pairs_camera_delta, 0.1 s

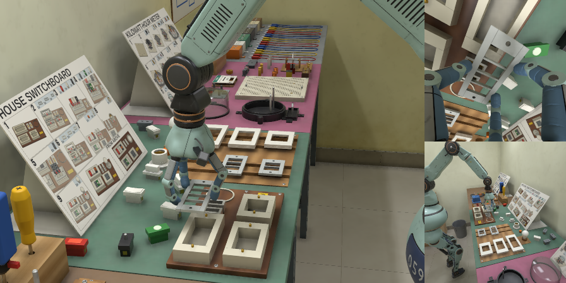R -43 100 1135, 0 91 42, -98 -9 20, 67, tips 0 -47 146, 33 20 146, -33 20 147. Base. Camera 611, -3 -92 -39

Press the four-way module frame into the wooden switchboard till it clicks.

position x=+2 y=+23 z=-46 rotation rx=-0.4 ry=+0.1 rz=-0.2 grip=-15 thumb thumb_x=+0 thumb_y=+15 thumb_z=-2 index index_x=-7 index_y=-8 index_z=-2 middle middle_x=+8 middle_y=-9 middle_z=-3 | base forward=+0 left=+0 turn_left=+0.0
